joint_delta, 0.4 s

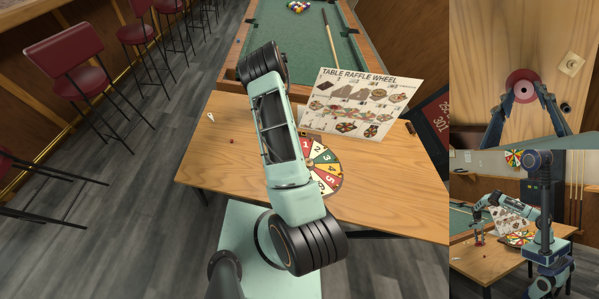R joints -30 62 -40 70 40 61 59, 645 90 32, 1 0 -100, 96 29 0, 50. Torso joints 340. Base. Camera -14 151 660, 50 12 -86, 24 -97 0

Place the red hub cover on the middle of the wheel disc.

R490474482515498519480487 T498 B500500500
